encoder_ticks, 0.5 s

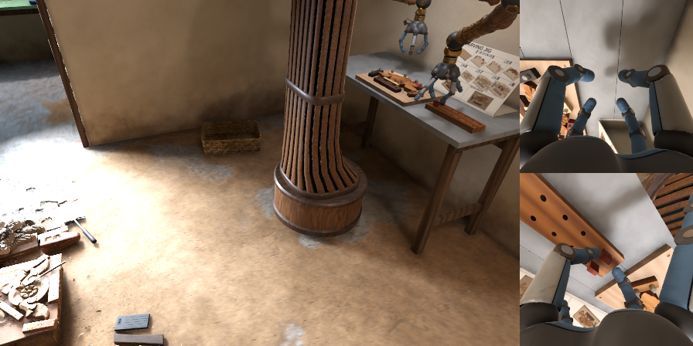R joints 66 88 -134 128 57 -58 -18, 428 -327 76, 0 0 -100, -1 100 0, 40, tips 0 -30 179, 146 0 157, 0 30 179, -146 0 158. L joints 44 71 -99 95 70 -83 -80, 687 193 142, 0 0 -100, 70 71 0, 67, tips 0 43 179, 43 0 179, 0 -44 179, -44 0 179. Torso joints 464. Base. Camera -1059 -1568 808, 31 75 -58, 93 -37 1
2800,3051,518,3506,2696,1387,1843,40,0,-30,179,146,0,157,0,30,179,-146,0,158,2545,2859,919,3132,2848,1106,1135,67,0,43,179,43,0,179,0,-44,179,-44,0,179,464,0,0,2048

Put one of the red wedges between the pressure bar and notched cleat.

2798,3032,504,3480,2689,1402,1826,21,0,-20,179,146,0,157,0,21,179,-146,0,158,2545,2859,918,3132,2848,1106,1134,67,0,43,179,43,0,178,0,-44,179,-43,0,179,464,0,0,2048
